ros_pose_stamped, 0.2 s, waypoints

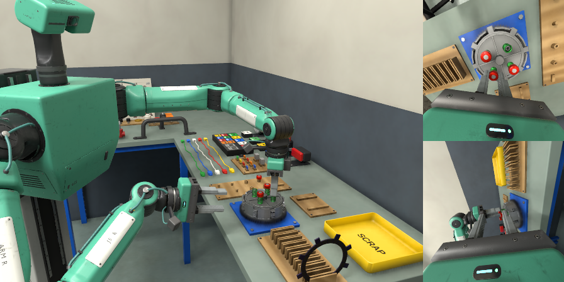R 535 5 146, 85 50 -16, -14 -8 -99, 40. L 667 185 103, 0 0 -100, -4 100 0, 21. Base. Camera 714 -749 585, -25 91 -33, 97 26 0
right_pose: {position: {x: 0.5345, y: 0.0046, z: 0.1463}, orientation: {x: -0.663, y: 0.377, z: -0.321, w: 0.562}}
right_gripper: {position: 0.0405}
left_pose: {position: {x: 0.6673, y: 0.1848, z: 0.1035}, orientation: {x: -0.019, y: 1.000, z: 0.001, w: 0.000}}
left_gripper: {position: 0.0207}
base: {forward: 0.0000, left: 0.0000, turn_left: 0.000}

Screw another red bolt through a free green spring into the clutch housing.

right_pose: {position: {x: 0.5346, y: 0.0044, z: 0.1469}, orientation: {x: -0.662, y: 0.377, z: -0.321, w: 0.562}}
left_pose: {position: {x: 0.6665, y: 0.1840, z: 0.1033}, orientation: {x: 0.164, y: 0.986, z: 0.001, w: 0.000}}
left_gripper: {position: 0.0147}
base: {forward: -0.0002, left: -0.0001, turn_left: 0.000}
